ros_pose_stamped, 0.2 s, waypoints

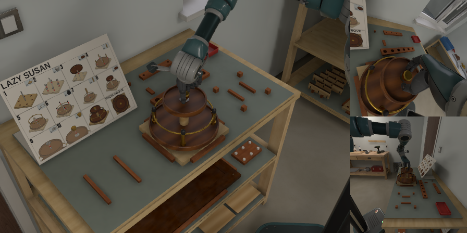R 522 -198 197, -1 0 -100, -9 -100 0, 42, tips 15 18 124, 23 75 126, 6 76 125, -10 40 66, -22 39 59. Base. Camera 511 788 1066, 3 -71 -70, -100 -4 0
pose: {position: {x: 0.5225, y: -0.1977, z: 0.1972}, orientation: {x: -0.999, y: 0.045, z: 0.003, w: 0.001}}
gripper: {position: 0.0424}
thumb: {thumb_x: 0.0153, thumb_y: 0.0180, thumb_z: 0.1241}
index: {index_x: 0.0234, index_y: 0.0753, index_z: 0.1255}
middle: {middle_x: 0.0063, middle_y: 0.0756, middle_z: 0.1250}
ring: {ring_x: -0.0097, ring_y: 0.0401, ring_z: 0.0660}
little: {little_x: -0.0217, little_y: 0.0392, little_z: 0.0594}
base: {forward: 0.0000, left: 0.0000, turn_left: 0.000}

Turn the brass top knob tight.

pose: {position: {x: 0.5214, y: -0.1978, z: 0.1975}, orientation: {x: -0.981, y: -0.194, z: 0.004, w: 0.001}}
gripper: {position: 0.0426}
thumb: {thumb_x: 0.0154, thumb_y: 0.0177, thumb_z: 0.1241}
index: {index_x: 0.0234, index_y: 0.0751, index_z: 0.1255}
middle: {middle_x: 0.0063, middle_y: 0.0758, middle_z: 0.1250}
ring: {ring_x: -0.0097, ring_y: 0.0401, ring_z: 0.0661}
little: {little_x: -0.0214, little_y: 0.0392, little_z: 0.0588}
